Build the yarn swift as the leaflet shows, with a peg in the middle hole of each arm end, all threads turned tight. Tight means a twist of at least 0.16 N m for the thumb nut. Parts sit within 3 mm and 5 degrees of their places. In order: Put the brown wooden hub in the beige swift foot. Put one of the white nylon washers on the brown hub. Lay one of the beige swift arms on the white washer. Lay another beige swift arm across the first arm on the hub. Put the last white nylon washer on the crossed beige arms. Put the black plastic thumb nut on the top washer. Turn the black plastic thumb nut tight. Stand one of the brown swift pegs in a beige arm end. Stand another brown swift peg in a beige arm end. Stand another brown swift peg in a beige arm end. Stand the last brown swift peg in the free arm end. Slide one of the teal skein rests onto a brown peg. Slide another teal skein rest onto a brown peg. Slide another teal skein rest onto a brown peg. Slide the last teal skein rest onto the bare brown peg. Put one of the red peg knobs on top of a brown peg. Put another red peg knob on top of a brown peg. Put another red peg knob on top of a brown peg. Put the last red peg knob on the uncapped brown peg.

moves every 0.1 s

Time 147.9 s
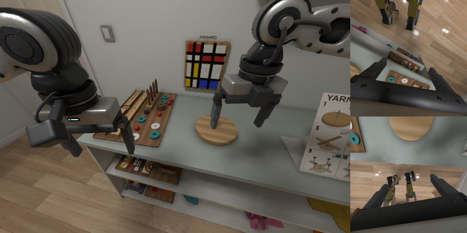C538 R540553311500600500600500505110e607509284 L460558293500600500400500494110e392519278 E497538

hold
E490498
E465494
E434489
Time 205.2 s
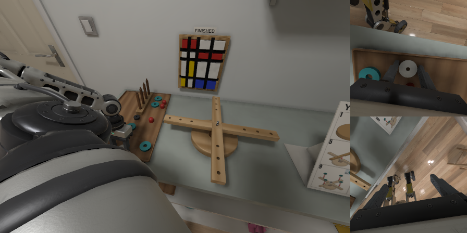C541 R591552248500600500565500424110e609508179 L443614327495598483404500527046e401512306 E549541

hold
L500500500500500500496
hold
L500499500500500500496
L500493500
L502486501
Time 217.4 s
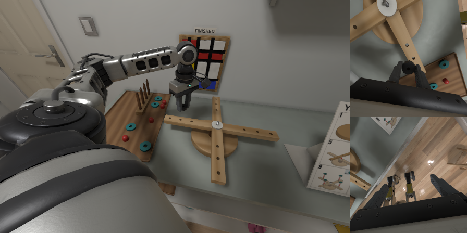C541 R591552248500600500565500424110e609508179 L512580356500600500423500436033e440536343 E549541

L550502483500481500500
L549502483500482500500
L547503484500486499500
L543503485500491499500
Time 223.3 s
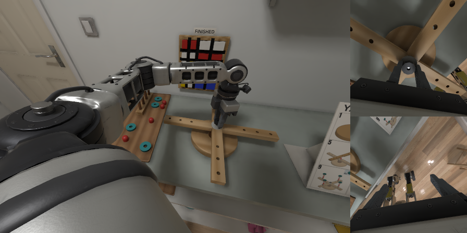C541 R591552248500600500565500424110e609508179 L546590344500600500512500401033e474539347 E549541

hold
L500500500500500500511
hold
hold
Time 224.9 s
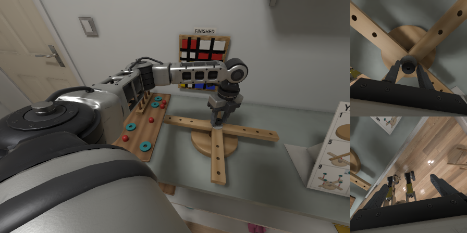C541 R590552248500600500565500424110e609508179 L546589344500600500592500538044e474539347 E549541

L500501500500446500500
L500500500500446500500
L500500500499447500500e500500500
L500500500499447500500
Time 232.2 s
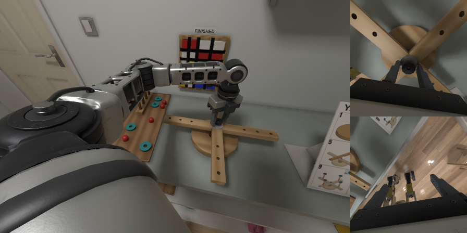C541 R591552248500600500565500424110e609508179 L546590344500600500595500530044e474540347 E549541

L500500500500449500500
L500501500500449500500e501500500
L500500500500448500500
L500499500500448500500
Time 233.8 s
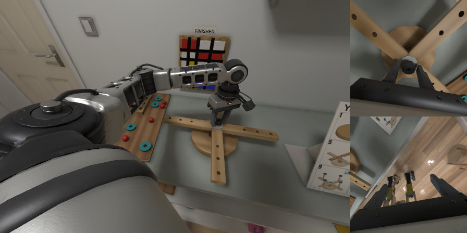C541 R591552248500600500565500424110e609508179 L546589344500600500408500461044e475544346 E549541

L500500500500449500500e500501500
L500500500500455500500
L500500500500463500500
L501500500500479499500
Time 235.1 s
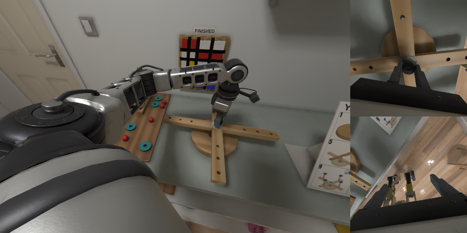C541 R591552248500600500565500424110e609508179 L546589344500600500441500419032e475545346 E549541

L500500500500542500500
L500500500500548500500
L500500500500551500500e499494501
L500500500500551500500
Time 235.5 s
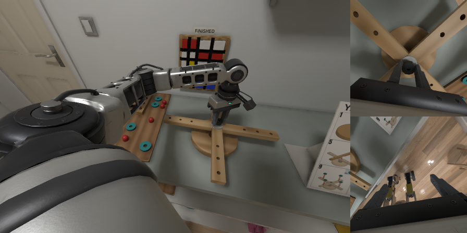C541 R591552248500600500565500424110e609508179 L546589344500600500403500476032e474544346 E549541

L500500500500551500500
L500500500500552500500
L500500500500552500500
L501500500500552500500
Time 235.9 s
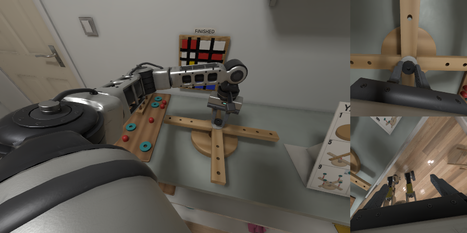C541 R591552248500600500565500424110e609508179 L546590344500600500414500551032e474543346 E549541

L501500500500552500500e500495501
L501500500500552500500
L501500500500551500500
L501500500500551500500
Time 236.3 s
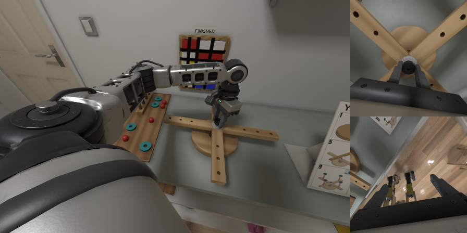C541 R591552248500600500565500424110e609508179 L546590344500600500475500597032e474542347 E549541

L501500500500552500500
L501500500500552500500e499494501
L501500500500552500500
L501500500500552500500
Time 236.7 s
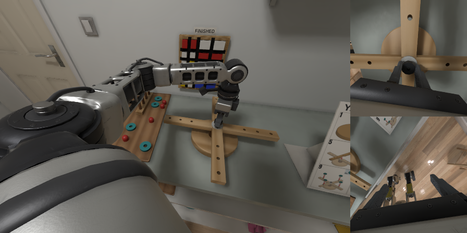C541 R591552248500600500565500424110e609508179 L546590344500600500551500586032e474540347 E549541

L501500500500552500500
L501500500500552500500
L501500499500552500500
L501500499500551500500
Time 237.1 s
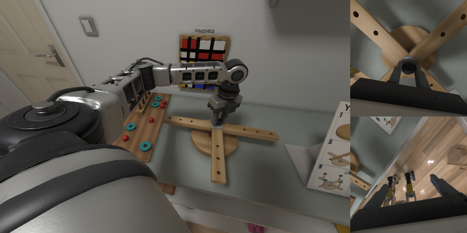C541 R591552248500600500565500424110e609508179 L546590344500600500597500524032e474540347 E549541

L500500499500551500500e498495501
L500500499500552500500
L500500499500552500500
L500500499500552500500
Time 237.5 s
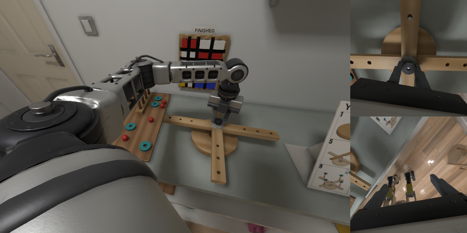C541 R590551248500600500565500424110e609508179 L546589344500600500591500458032e474538347 E549541

L500500499500552500500
L500500500500551500500
L500500500500545500500
L500500500500537500500e501497500
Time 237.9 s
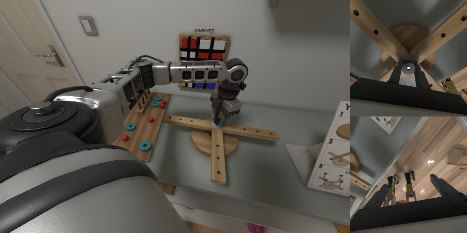C541 R591551248500600500565500424110e609508179 L546589344500600500529500404032e474538347 E549541

L500500500500521500500
L500500500500507500500
hold
hold
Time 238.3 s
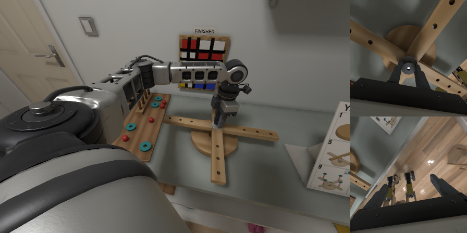C541 R591552248500600500565500424110e609508179 L546590344500600500510500400032e474538347 E549541

L500500500500500500512
hold
hold
hold
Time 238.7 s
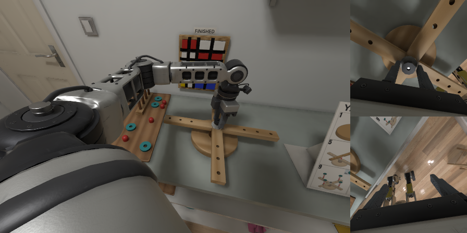C541 R591552248500600500565500424110e609508179 L546590344500600500510500400044e474538347 E549541

L500500500500497500500
L500500500500484500500
L500500500500470500500
L500500500500459500500
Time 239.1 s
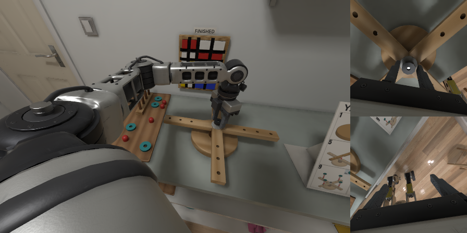C541 R591552248500600500565500424110e609508179 L546590344500600500540500409044e474539347 E549541

L500501500500452500500e501500500
L500501500500449500500
L500500500500449500500
L500500500500449500500
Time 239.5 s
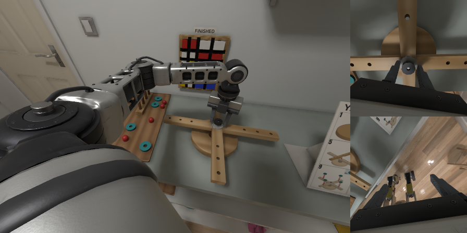C541 R591552248500600500565500424110e609508179 L546590344500600500593500462044e474539347 E549541

L500500500500448500500
L500500500500448500500e500500500
L500500500500448500500
L500500500500448500500
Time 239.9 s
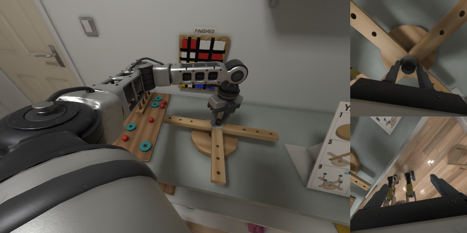C541 R591552248500600500565500424110e609508179 L546590344500600500592500539044e474540347 E549541

L500500500500449500500
L500500500500449500500e500500500
L500500500500448500500
L500500500500448500500
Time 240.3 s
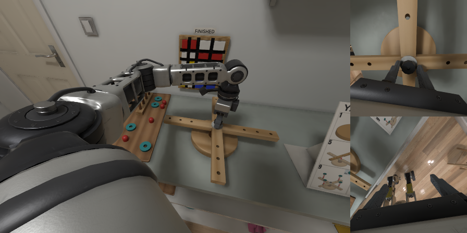C541 R591552248500600500565500424110e609508179 L546590344500600500537500593044e474541347 E549541

L500500500500449500500
L500500500500449500500
L500500500500448500500e499501500
L499500500500448500500
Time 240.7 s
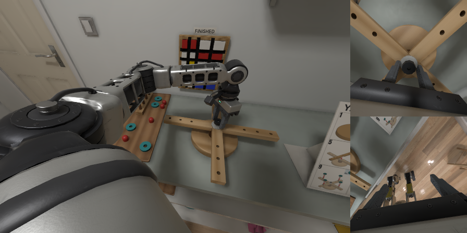C541 R591552248500600500565500424110e609508179 L546590344500600500461500592044e474542347 E549541

L500500500500449500500
L500500500500449500500
L500500500500448500500e499501500
L500500500500448500500
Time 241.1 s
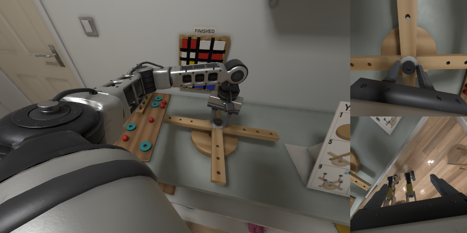C541 R591552248500600500565500424110e609508179 L546590344500600500407500537044e474543346 E549541

L500500500500448500500
L500500500500449499500
L500500500500449499500
L500500500500448500500e499500500
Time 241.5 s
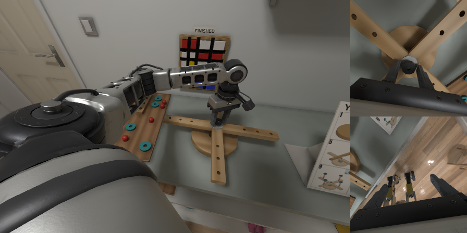C541 R591552248500600500565500424110e609508179 L546590344500600500408500461044e474545346 E549541

L500500500500449500500
L500500500500455500500
L500500500500464500500
L500500500500479500500
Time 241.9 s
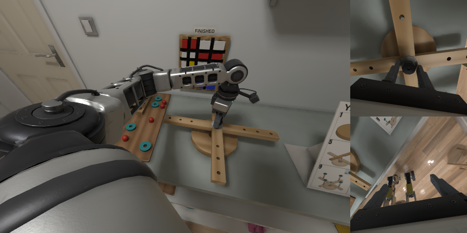C541 R591552248500600500565500424110e609508179 L546590344500600500447500415044e475545346 E549541

hold
L500500500500499500500
L500500500500500500460
L500500500500500500460
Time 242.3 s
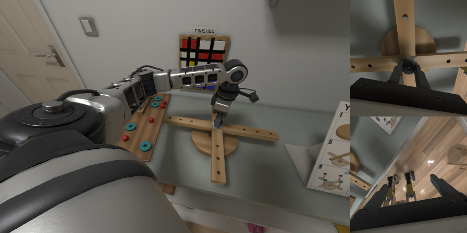C541 R591552248500600500565500424110e609508179 L546590344500600500450500414032e475546346 E549541

L501500500500500500468
hold
L501500500500503500500
L500500500500516500500
L500500500500530500500
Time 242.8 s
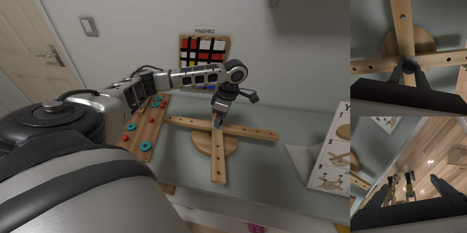C541 R591552248500600500565500424110e609508179 L546590344500600500441500419032e475546346 E549541

L501500500500541500500
L501500500500548500500e499495501
L501500500500551500500
L500500500500552500500
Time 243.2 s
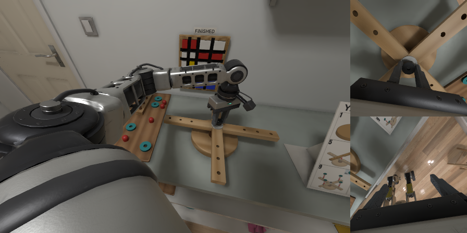C541 R591552248500600500565500424110e609508179 L546590344500600500406500466032e474544346 E549541

L500500500500552500500
L500500500500552500500
L500500500500552500500e500495501
L500500500500552500500
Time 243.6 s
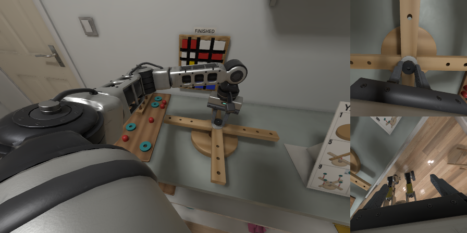C541 R591552248500600500565500424110e609508179 L546590344500600500414500552032e474543346 E549541

L500500500500551500500
L500500500500551500500
L500500500500552500500
L500500500500552500500e499494501
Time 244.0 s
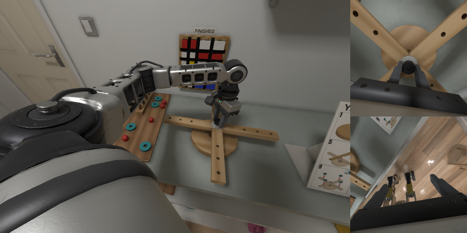C541 R591552248500600500565500424110e609508179 L546590344500600500476500597032e474542347 E549541

L500500500500552500500
L500500500500552500500
L500500500500552500500
L500500500500551500500
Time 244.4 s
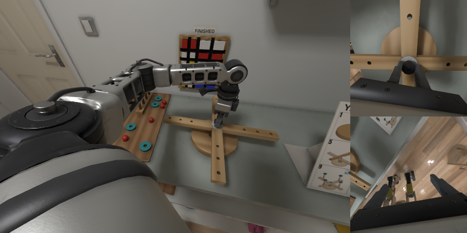C541 R591552248500600500565500424110e609508179 L546590344500600499552501586032e474541347 E549541

L500500500500551500500
L500500500500552500500
L500500500500552500500e498494501
L500500500500552500500
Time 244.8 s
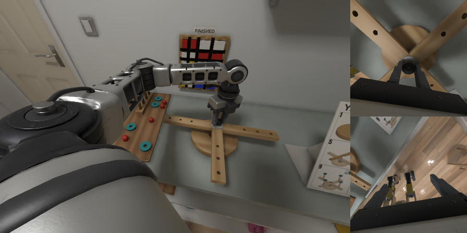C541 R590552248500600500565500424110e609508179 L546590344500600500597500524032e474539347 E549541

L500500500500552500500
L500500500500552500500
L500500500500552500500
L500500500500551500500
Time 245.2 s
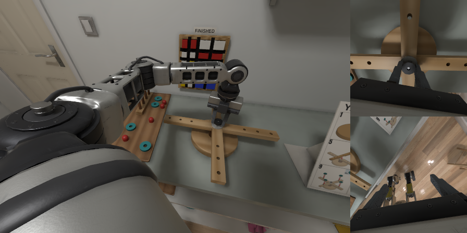C541 R591552248500600500565500424110e609508179 L546590344499600500586501448032e474539347 E549541

L500500500500551500500
L501500500500551500500e500497500
L501500500500546500500
L501500500500537500500
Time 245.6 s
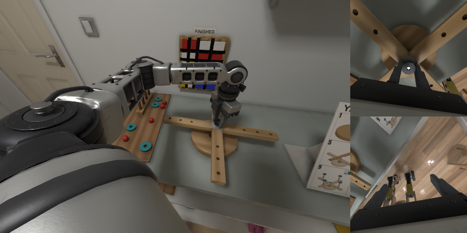C541 R589554247500600500565500424110e608510178 L545592343500600500528500404032e473540346 E549541

L500500500500521500500
hold
L501500500500501500500
hold
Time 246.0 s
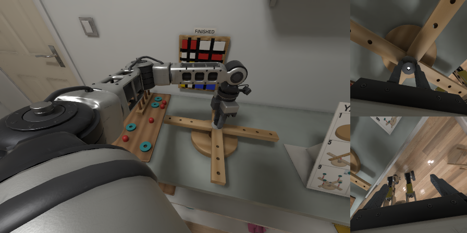C541 R589554247500600500565500424110e608510178 L545592343500600500509500400032e473540346 E549541

L501500500500500500512
hold
hold
hold
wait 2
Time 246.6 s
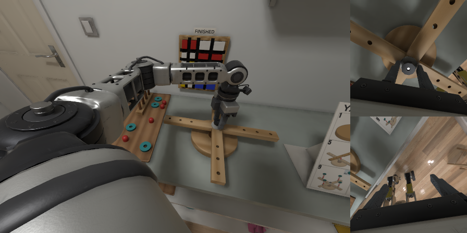C541 R591552248500600500565500424110e609509179 L546591344500600500509500400044e474539347 E549541

L499500500500497500500
L499500500500484500500
L500501500500470500500
L500501500500458500500e501500500
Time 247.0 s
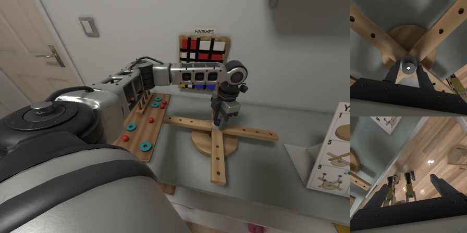C541 R589554247500600500565500424110e608510178 L545592343500600500532500405044e473541346 E549541

L500500500500451500500
L500499500500448500500
L500500500500447500500
L500500500500447500500e499501500
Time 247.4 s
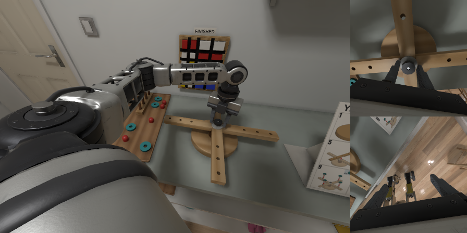C541 R591552248500600500565500424110e609508179 L546591344500600500589500455044e474540347 E549541

L500500500500447500500
L500500500500448500500
L500500500500448500500e500500500
L500500500500447500500
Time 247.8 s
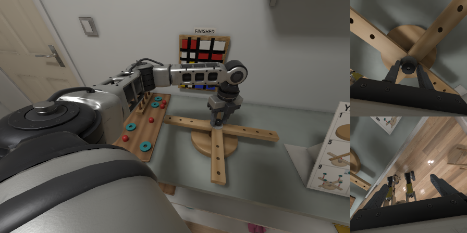C541 R591552248500600500565500424110e609508179 L546590344500600500595500533044e474540347 E549541

L500500500500447500500
L500501500500447500500
L500500500500448500500
L500500500500448500500e500500500
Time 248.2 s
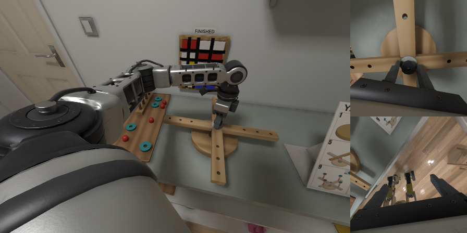C541 R591552248500600500565500424110e609508179 L546590344500600500542500591044e474542347 E549541

L500500500500447500500
L500500500500447500500
L500500500500448500500
L500500500500454500500
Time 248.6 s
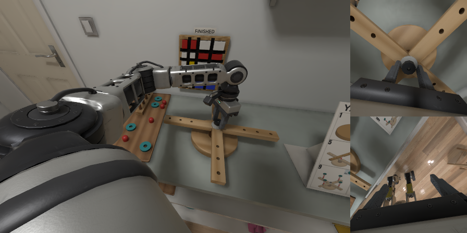C541 R591552248500600500565500424110e609508179 L546590344500600500464500593044e474543347 E549541

L500500500500463500500e501500500
L500500500499478500500
hold
hold
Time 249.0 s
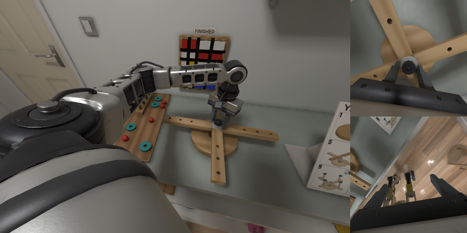C541 R590552248500600500565500424110e609508179 L546590344500600499434500575044e474543347 E549541

L500500500500500500494
hold
hold
L500500500501501500494
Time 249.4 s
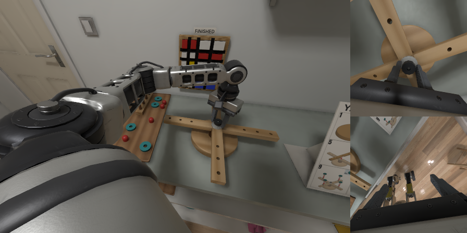C541 R591552248500600500565500424110e609508179 L546590344500600499434501575038e474543347 E549541

hold
L500500500500500500494
hold
hold
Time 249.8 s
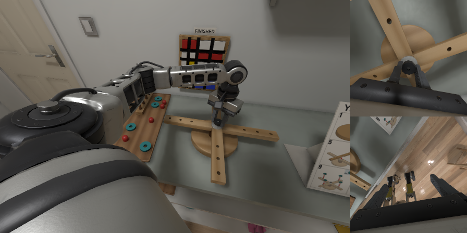C541 R591552248500600500565500424110e609508179 L546590344500600500434500575032e474543346 E549541

L500500500500503500500
L500500500500515500500
L500500500500530500500
L500500500500542500500
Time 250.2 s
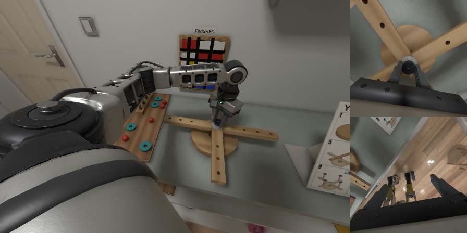C541 R591552248500600500565500424110e609508179 L546590344500600500453500588032e474543347 E549541

L500500500500548500500
L500500500500551500500e500495501
L500500500500551500500
L500500500500551500500
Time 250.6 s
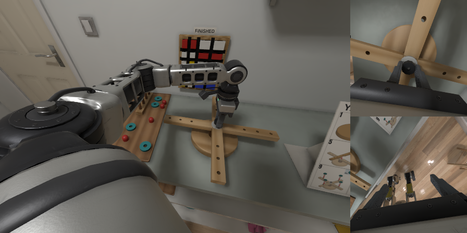C541 R591552248500600500565500424110e609508179 L546590344500600500526500596032e474541347 E549541

L500500500500552500500
L500500500500552500500
L500500500500552500500
L500500500500552500500e499494501
